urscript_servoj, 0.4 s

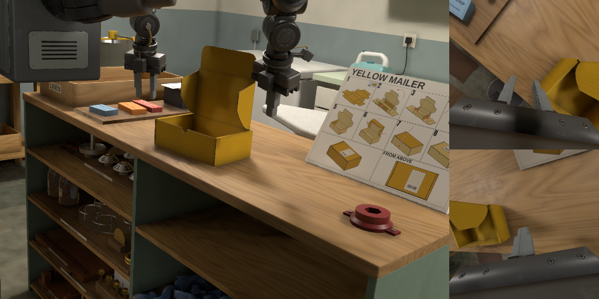R joints 107 45 -114 111 -56 1 -33, 542 -251 172, 22 25 -94, 18 -96 -22, 0. L joints 108 18 -119 127 -70 -5 51, 435 180 133, 13 11 -99, 59 -81 -2, 35. Torso joints 804. Base. Camera -338 -1216 454, 59 76 -29, 80 -59 8
servoj([1.8594, 0.7898, -1.9883, 1.9420, -0.9749, 0.0183, -0.5785]) # right
rq_move(255) # right
servoj([1.8775, 0.3111, -2.0798, 2.2096, -1.2132, -0.0945, 0.8837]) # left
rq_move(175) # left
set_torso([0.804])
set_base([0.000, 0.000, 0.0000])

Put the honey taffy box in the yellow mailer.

servoj([1.8578, 0.7899, -1.9888, 1.9445, -0.9736, 0.0134, -0.5767]) # right
servoj([1.9012, 0.5537, -2.1766, 2.0746, -1.2535, -0.0622, 0.9265]) # left
rq_move(123) # left
set_base([0.000, 0.000, -0.0002])
